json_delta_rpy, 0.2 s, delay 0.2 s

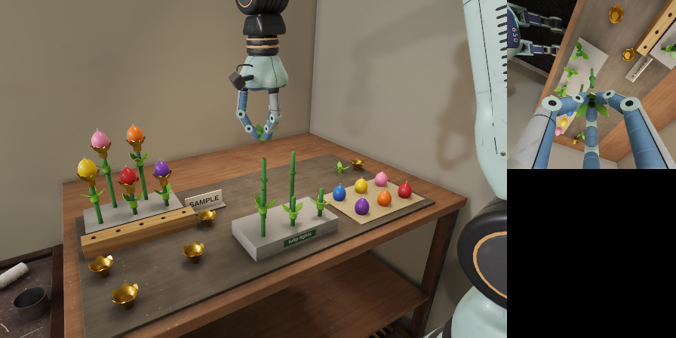R 404 -95 254, 0 0 -100, 92 -39 0, 11, tips 0 -12 146, 11 6 145, -13 8 146. Base. Camera 31 407 452, 57 -71 -41, -79 -62 -2

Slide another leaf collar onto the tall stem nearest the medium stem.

{"arm": {"position": {"x": 0.0, "y": -0.4, "z": 0.3}, "rotation": {"roll": -0.1, "pitch": -0.5, "yaw": -0.1}, "grip": 0.00}}
